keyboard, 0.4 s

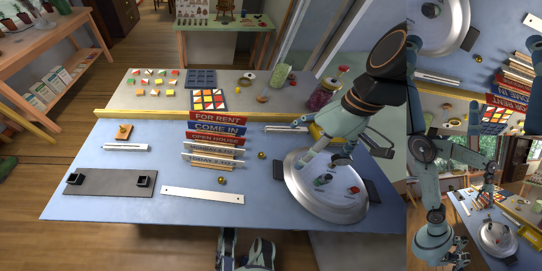R 305 354 219, 0 100 0, -97 0 26, 142, tips 0 -82 147, 71 41 147, -71 41 147. Base. Head 15 54. Camera 604, 0 81 59, 100 0 0

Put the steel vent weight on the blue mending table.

B 20 -14 2.6
